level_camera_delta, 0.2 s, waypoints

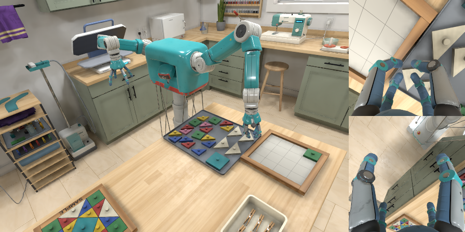R -365 469 1129, 0 100 0, 68 0 -73, 126, tips 0 -73 123, 72 0 123, 0 72 123, -72 0 123. L 325 684 792, 9 99 -12, -84 1 -55, 25, tips 0 19 123, 20 0 123, 0 -19 123, -19 0 123. Base. Camera 766, -5 56 83, 100 10 0

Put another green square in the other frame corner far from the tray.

R500500500 L451499521503492503501t500500500i500500500m500500500r500500500 B500500500
